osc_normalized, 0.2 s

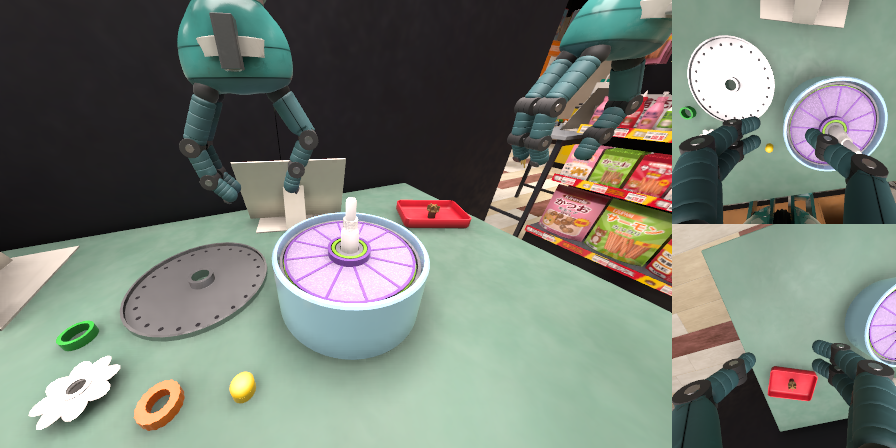R 418 -331 195, 0 0 -100, 0 100 0, 62, tips 0 -40 146, 12 39 147, -12 39 147. L 447 20 165, 0 -1 -100, 0 -100 1, 49, tips 0 32 145, 12 -34 146, -12 -34 146. Base. Head -11 30. Camera 196 -17 251, 85 -16 -50, -19 -98 0

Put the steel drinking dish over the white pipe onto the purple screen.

[0.000, 0.000, 0.000, 0.000, 0.000, 0.000, 0.00, 0.000, 0.000, 0.000, 0.000, 0.000, 0.000, 0.000, 0.000, 0.000, 0.081, 0.251, -0.142, 0.009, -0.004, 0.000, 0.31, 0.000, -0.007, 0.000, 0.000, 0.008, 0.000, 0.000, 0.008, 0.000, 0.000, 0.000, 0.000, 0.000, 0.000]
